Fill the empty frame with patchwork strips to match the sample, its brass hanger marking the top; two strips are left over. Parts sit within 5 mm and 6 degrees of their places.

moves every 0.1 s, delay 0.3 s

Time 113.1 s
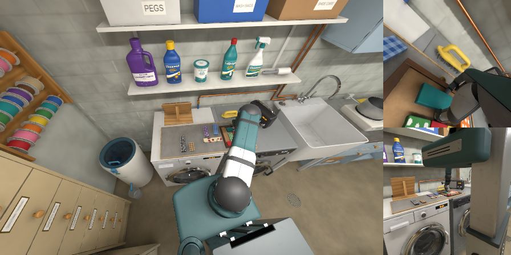C553 R597727423513599497522500597027t515517625i515575625m507544567e568602349

Ri500501500m500500504
R499499501496498501500i500501500
R498497502489496502500
R498496502485494503500i500501500m500500502
R498496502484492502500m499500503
R498496501487493502500
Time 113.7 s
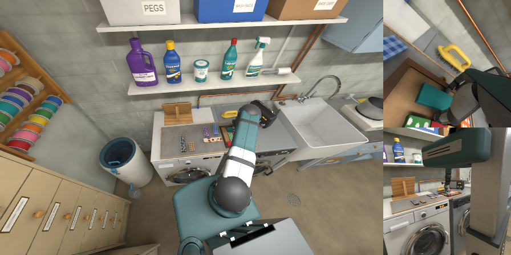C553 R597726423513599493521504598030t515515625i515577625m507543570e567602350

R499497500
R500499497t501501499m500500501
R501500493500501500500
R501500489
R501500488500501500500
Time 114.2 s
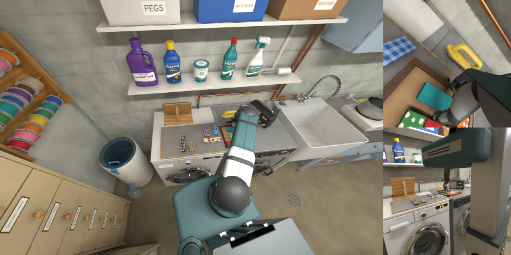C553 R596725423511596474511524596031t515515625i515578625m506543573e567604350

R501499490
R501500491
R501500494500501500500
hold
R500499501
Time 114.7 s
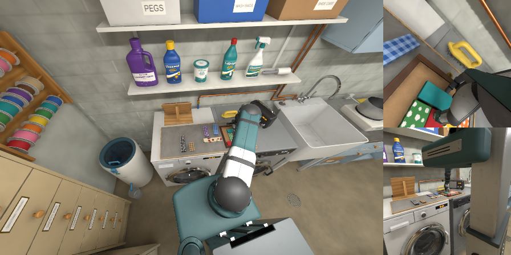C553 R597725418511596474512524596030t515516624i515578625m506543574e568600349

R499497504t500500501
R499494505500499500500
R500488504
R500488502
hold
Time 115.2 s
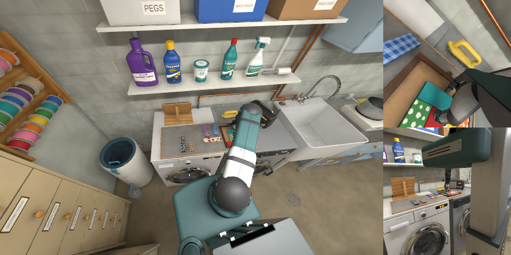C553 R596724417510596474513524596030t515516624i515578625m506543574e568600349

hold
R500500500
hold
R498498500501505502500t500491499i500509500
R493495501502513505500
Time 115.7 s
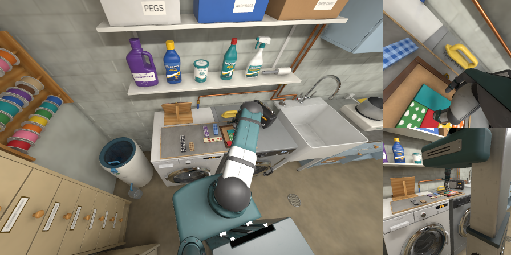C553 R596721418511596475512524596030t515516625i515578625m506543574e567597349

R489492501504519508500t500492500
R487491501506523510500t500497500
R485492500507525510500
R483493500508525511500
R481494500510524510500
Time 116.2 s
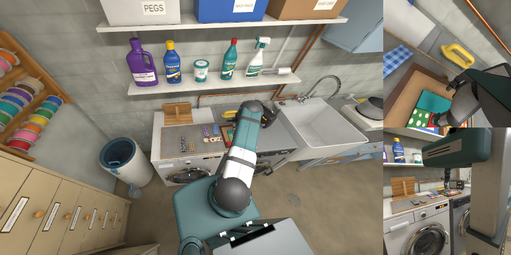C553 R593718419498597478530522593042t515507624i515586625m506543574e566593349

R479496500512523510500
R477498500514522510500
R475500499515520511500
R471501500518518511500
R468503500521516511500
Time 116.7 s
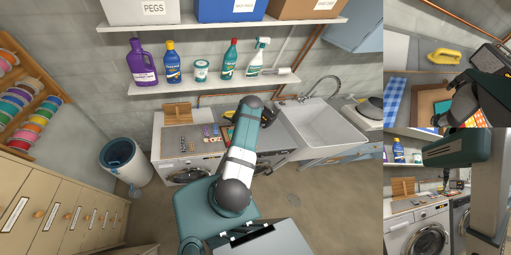C553 R582715420474597502564515576043t515507624i515587625m506543574e562587349

R466507500522513510500
R465512501523509510500
R467517501522506509500
R474519501518503507500
R483515500512501504500
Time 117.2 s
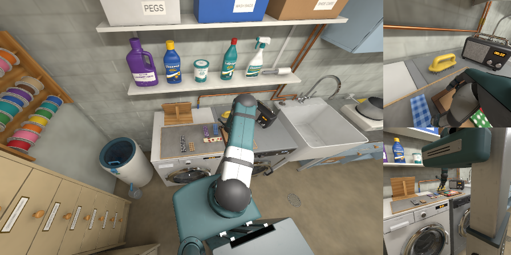C553 R567716422463582544581506558043t515507624i515587625m506543574e555592352

R492508500
hold
hold
hold
R500506500
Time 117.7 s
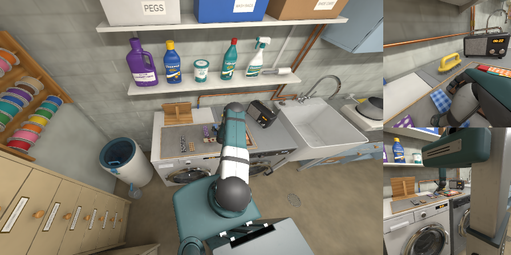C553 R557722423459567562583500555043t515507624i515587625m506543574e552603355

R501512501
R501514500
R501512500
R500508499
hold
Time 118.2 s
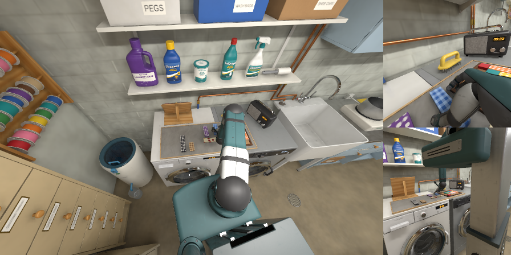C553 R557726423459567562583500555043t515507624i515587625m506543574e552607355

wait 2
Rt500506500i500494500
hold
Ri500494500
Rt500504500i500495500
Rt500503500i500495500
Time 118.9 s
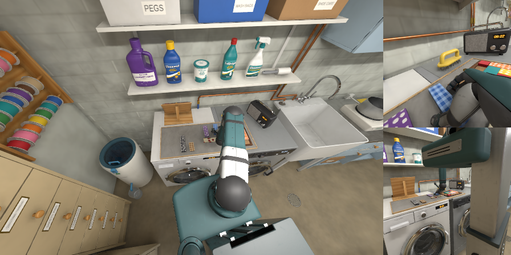C553 R557728423459567562583500555039t515509624i515584625m506543574e552609355

Rt500503500i500495500
Rt500499500i500499500
Rt500503500i500497500m500500499
Rt500505500i500496500m500500497
Ri500495500
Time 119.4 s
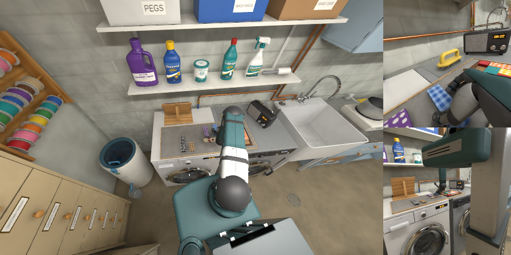C553 R557728423459567562583500555032t515514624i515578625m506543574e552609355

Rt500505500i500494500m500500497
Rt500505499m500500497
Rt500506499i501494499m500500497
R500495500500500501500i501493499m500500497
R500486500
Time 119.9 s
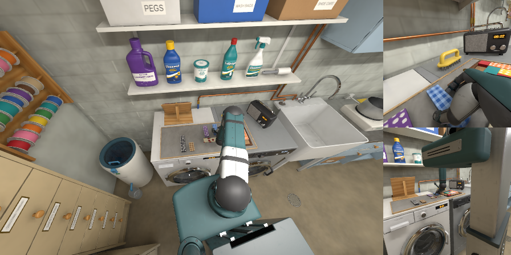C553 R557728423459567562583500555030t515515624i515577626m506544570e552609355

R502477498499500499500
R506473493497499498500
R513473487493499495500
R520476480489498493500
R524484475487497491500
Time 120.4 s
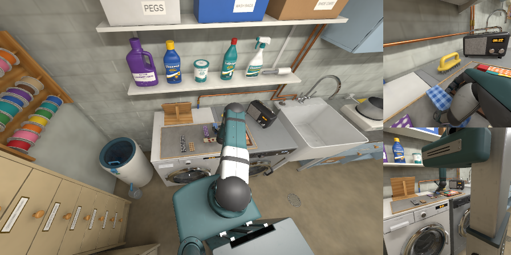C553 R559720421460569561583500555029t515516624i515576625m506544567e553600354

R526494473486496490500
R523503476487495491500
R519506482490495493500
R513506488493497495500
R506503494
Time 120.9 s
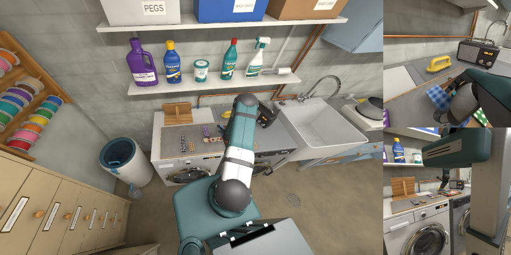C553 R570714409469585542580500560029t515516624i515576625m506544567e560585349

hold
hold
hold
R501503500500503503500
R502506500500506505500
R501509500500504504500
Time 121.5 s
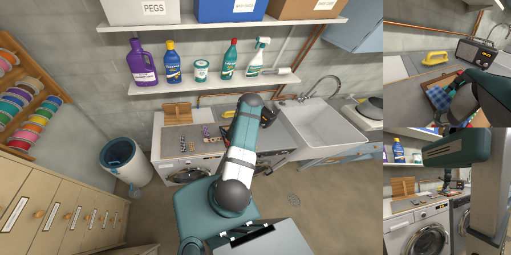C553 R574716405471589536578500562029t515516624i515576625m506544567e562585348

R500510499t501505500m500501499
R500510500
R500509500
R500510499
R500510499
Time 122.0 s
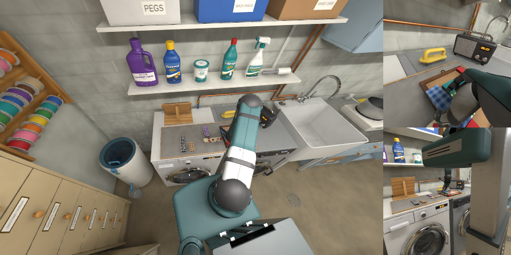C553 R574720405469587537581504558029t515516624i515576625m506544567e562589349

R501508499t501506500
R501505498t501506500i500496500
R500502498
Ri500496499
Ri500495499
